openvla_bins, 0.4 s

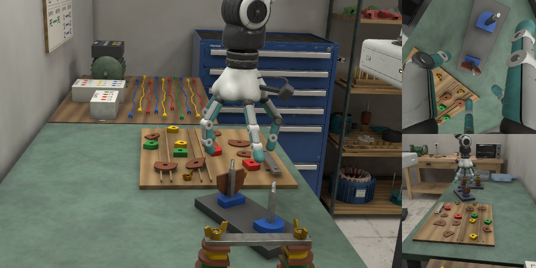R 69 16 951, -4 95 31, -100 -6 3, 107, tips 0 -65 147, 111 -36 131, 35 48 147, -35 48 147, -113 -36 129. Base. Camera 451, 4 -95 -31

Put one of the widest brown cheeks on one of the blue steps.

131 128 130 124 222 158 122 128 136 128 128 128 128 121 119 128 134 119 128 128 128 128 128 128 128
